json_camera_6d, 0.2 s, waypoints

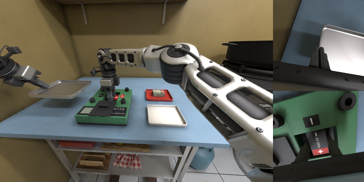R -129 37 484, 0 89 46, 6 -46 89, 44. L -435 -25 428, 4 39 92, 100 2 -5, 2. Base. Camera 291, 0 -89 -46
{"right": {"position": [-0.129, 0.037, 0.484], "rotation": [-0.998, -0.029, 0.048, 0.056, -0.459, 0.887], "gripper": 0.044}, "left": {"position": [-0.435, -0.025, 0.428], "rotation": [0.039, -0.920, 0.391, 0.999, 0.022, -0.048], "gripper": 0.002}, "base": [0.000, 0.000, 0.000]}

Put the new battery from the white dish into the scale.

{"right": {"position": [-0.129, 0.036, 0.483], "rotation": [-0.999, -0.020, 0.044, 0.049, -0.462, 0.886], "gripper": 0.057}, "left": {"position": [-0.435, -0.025, 0.427], "rotation": [0.034, -0.920, 0.389, 0.999, 0.016, -0.051], "gripper": 0.000}, "base": [0.000, 0.000, 0.000]}
